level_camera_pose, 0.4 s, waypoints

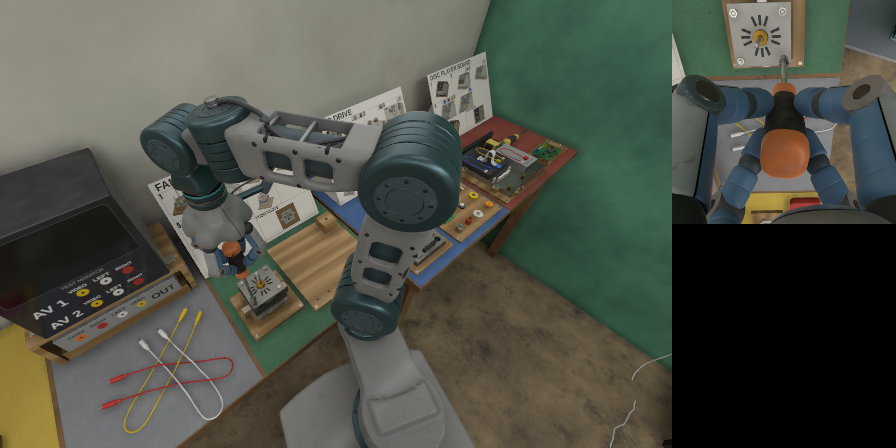R -196 473 333, 0 100 0, -12 0 -99, 29, tips 0 -24 157, 24 0 157, 0 24 157, -23 0 157. Base. Camera 1562, 0 75 66, 100 0 0
R451618333500600500488500401029t500500500i500500500m500500500r500500500 B500500500

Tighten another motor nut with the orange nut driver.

R451618333500600500412500453014t500509496i486500494m500486493r514500493
